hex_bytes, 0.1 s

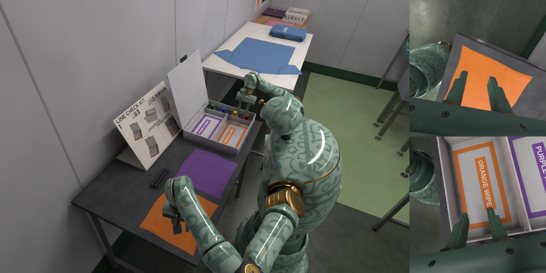R 267 853 1177, -20 88 -44, -91 -1 41, 32. L -34 816 439, 2 100 -1, -97 2 26, 36. Base. Camera 1765, 4 66 75, 100 -6 0

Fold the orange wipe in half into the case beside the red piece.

908839884800800800B4B7FA82C81780480281CAC5800800800
